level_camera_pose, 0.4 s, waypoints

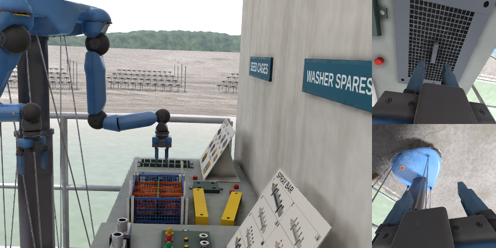R -589 464 1518, 0 100 0, -55 0 -83, 94. L -103 524 1915, 0 100 0, -100 0 -3, 36. Base. Camera 1459, 1 17 99, 100 -4 0
R353616630500600500445500417094 L474631729500600500400500497036 B500500500

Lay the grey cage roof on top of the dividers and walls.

L474655729500600500400500496036
